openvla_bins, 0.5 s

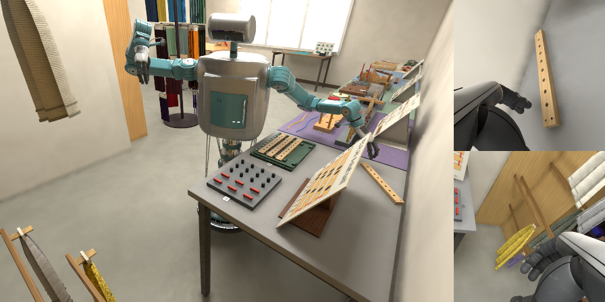R -360 -317 1002, -4 86 50, 4 50 -86, 33, tips 15 23 124, 24 71 125, 6 70 125. L 680 -1 1135, 20 75 63, -50 -47 73, 96, tips 15 12 123, 24 -102 125, 6 -106 126. Base. Camera 595, 4 -86 -50

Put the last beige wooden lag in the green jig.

128 128 128 128 128 128 87 128 128 128 128 128 128 128 128 128 130 137 113 116 100 121 194 128 114 129 128 139 129 128 139 128 128 128 128
